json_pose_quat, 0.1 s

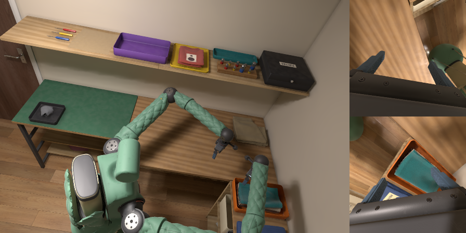R 848 -217 251, 7 2 -100, 92 39 7, 110. L 750 19 248, 7 2 -100, -91 -42 -7, 110. Base. Camera -59 -624 1547, 36 58 -73, 92 -38 15
{"right": {"position": [0.848, -0.217, 0.251], "rotation": [0.024, 0.552, 0.833, 0.029], "gripper": 0.110}, "left": {"position": [0.750, 0.019, 0.248], "rotation": [0.028, -0.842, 0.538, -0.023], "gripper": 0.110}, "base": [0.000, 0.000, 0.000]}

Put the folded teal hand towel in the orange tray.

{"right": {"position": [0.813, -0.201, 0.256], "rotation": [0.027, 0.591, 0.806, 0.034]}, "left": {"position": [0.736, 0.058, 0.254], "rotation": [0.032, -0.815, 0.578, -0.026]}}
